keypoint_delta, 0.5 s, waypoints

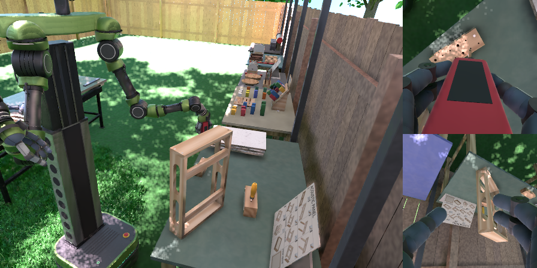R -487 496 742, 54 82 18, -39 5 92, 55, tips 0 -37 145, 12 35 146, -12 36 147. L 64 813 1603, 5 100 5, 82 -7 57, 35, tips 0 25 144, 12 -27 146, -12 -27 146. Base. Camera 1867, 3 46 89, 100 -6 0

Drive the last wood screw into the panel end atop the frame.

R500500500502500496498500505t500500499i500500500m500500500 L519575542473504478499495493t500459477i500535486m500535486 B500500500
